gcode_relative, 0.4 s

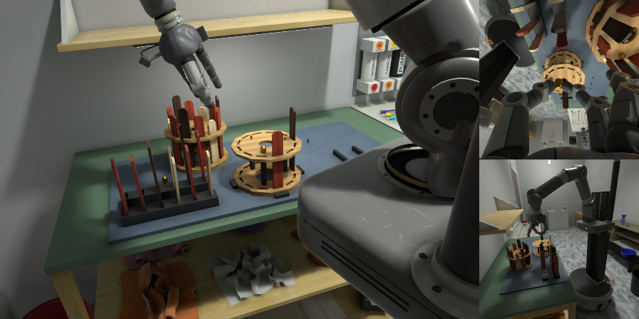R 601 57 277, -16 -31 -94, 89 -47 0, 10, tips 0 -19 176, 30 95 176, 0 15 178, -30 95 176. Base. Camera -137 426 521, 76 -46 -46, -55 -84 -6

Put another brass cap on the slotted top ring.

G91 G1 X4.3 Y-95.6 Z-41.0 A-0.2 B0.4 C-2.2 S0.0
M100 (index) 0.0 3.0 -1.5
M100 (middle) 0.0 -0.6 0.0
M100 (ring) 0.0 1.9 -0.9
